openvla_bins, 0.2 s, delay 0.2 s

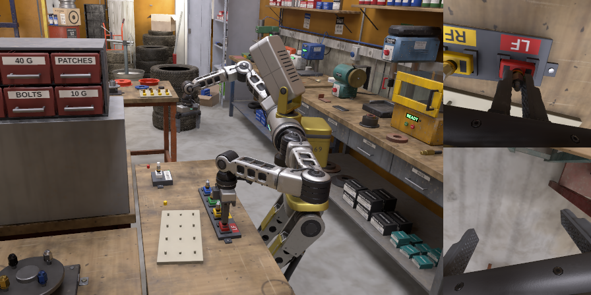R -170 -99 1958, -4 93 36, -76 21 -62, 110. L 10 238 1309, -4 93 37, 16 37 -92, 14. Base. Camera 757, 4 -93 -36

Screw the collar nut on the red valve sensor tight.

128 128 128 128 128 128 255 128 128 128 128 128 129 66 128 128 128
